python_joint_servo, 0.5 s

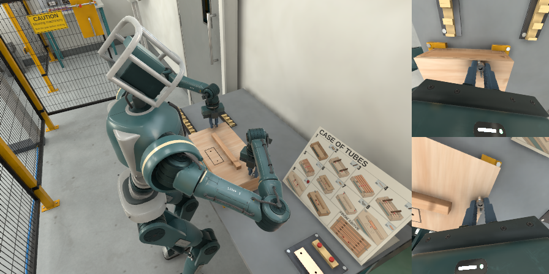R joints 62 45 -71 118 72 -97 37, 384 -164 109, 0 0 -100, 53 -85 0, 17. L joints 69 55 -79 119 -104 91 -38, 386 218 107, 0 2 -100, 98 -19 -1, 16. Torso joints 392. Base. Camera -36 -741 941, 27 70 -66, 90 -42 -8
right.servo_j([1.079, 0.790, -1.236, 2.063, 1.261, -1.701, 0.639])
right.gripper.move(0.017)
left.servo_j([1.206, 0.961, -1.387, 2.076, -1.814, 1.583, -0.667])
left.gripper.move(0.016)
torso.move(0.392)
base.move(0.000, 0.000, 0.000)

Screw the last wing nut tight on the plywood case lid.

right.servo_j([0.996, 0.766, -1.139, 2.061, 1.217, -1.760, 1.724])
right.gripper.move(0.009)
left.servo_j([1.247, 0.960, -1.436, 2.068, -1.792, 1.560, -1.774])
left.gripper.move(0.009)
